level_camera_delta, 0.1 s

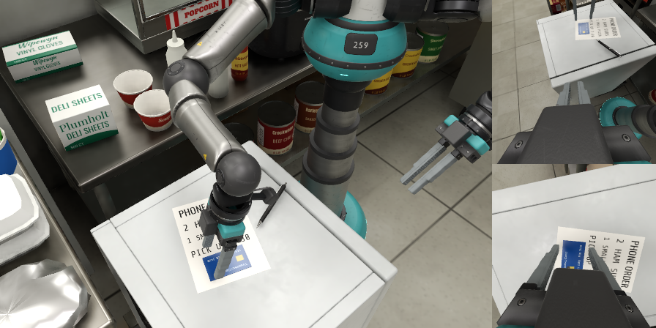R -65 709 395, -22 97 -8, -37 0 93, 60. L 310 612 496, -64 70 -30, -41 1 91, 14. Camera 1616, 0 75 67, 100 0 0

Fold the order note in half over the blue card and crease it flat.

R500501505500501500500
